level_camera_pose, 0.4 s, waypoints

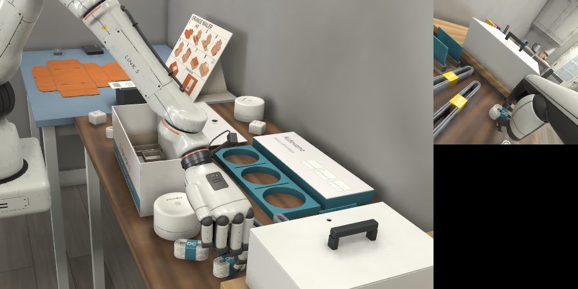R 56 622 845, 7 99 -10, 54 -12 -83, 12, tips 21 42 176, 22 89 178, 9 61 97, -14 57 86, -30 57 77. Base. Camera 655, 2 41 91, 100 -5 0
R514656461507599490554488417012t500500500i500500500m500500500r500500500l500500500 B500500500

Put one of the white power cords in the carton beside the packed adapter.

R514652461507599490554488417000t501512497i501489497m500500494r500501496l499502495
